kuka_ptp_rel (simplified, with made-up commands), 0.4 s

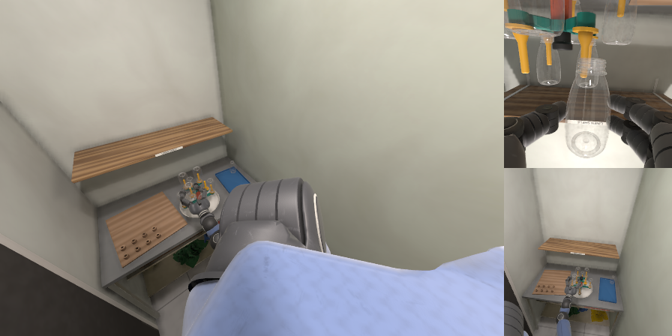R joints -21 10 19 111 27 -4 -77, 582 -690 1042, 75 -65 11, 66 76 1, 49, tips 0 -37 177, 15 34 178, -15 35 178. Torso joints 932. Base. Head -77 38. Camera 71 -91 1760, 18 -77 -62, -97 -23 0

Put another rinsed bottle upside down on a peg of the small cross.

PTP_REL {A1 1.11, A2 2.11, A3 1.34, A4 3.21, A5 -0.91, A6 -6.10, A7 -0.43}
GRIP(34.3)
